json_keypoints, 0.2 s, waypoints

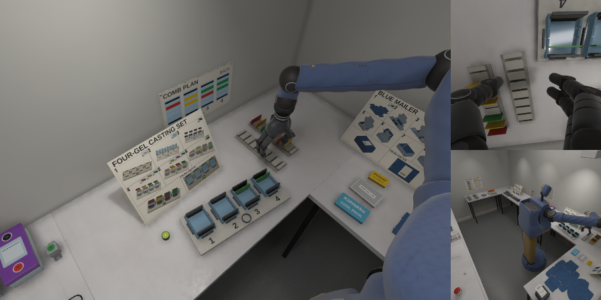R 691 -459 122, -1 1 -100, 8 100 1, 88, tips 0 -56 177, 15 55 178, -15 55 178. Base. Camera 196 169 1001, 51 -38 -77, -55 -83 5
{"arm": {"points": [692.1, -460.0, 242.3, 686.5, -512.6, 121.8, 694.9, -404.7, 122.9], "thumb": [0.0, -55.8, 176.5], "index": [15.2, 54.8, 177.9], "middle": [-15.2, 55.1, 178.2]}, "base": [0.0, 0.0, 0.000]}

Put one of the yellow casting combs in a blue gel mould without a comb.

{"arm": {"points": [708.9, -515.8, 241.4, 704.5, -569.9, 121.5, 711.0, -461.6, 121.4], "thumb": [0.0, -56.8, 176.5], "index": [15.2, 54.9, 177.8], "middle": [-15.2, 54.7, 178.2]}, "base": [-0.1, -0.1, -0.001]}
